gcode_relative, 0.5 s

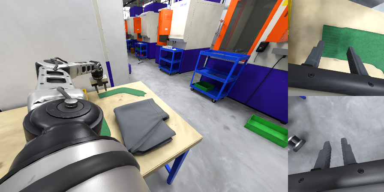R 496 -218 181, 18 2 -98, 85 -50 15, 23. L 199 793 50, 3 23 -97, 100 -10 1, 50. Base. Head 54 34. Camera 92 72 440, 48 67 -57, 81 -58 0

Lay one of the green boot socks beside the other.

T2 G91 G1 X5.0 Y2.8 Z-23.5 A-0.9 B-0.3 C2.0 S49.6
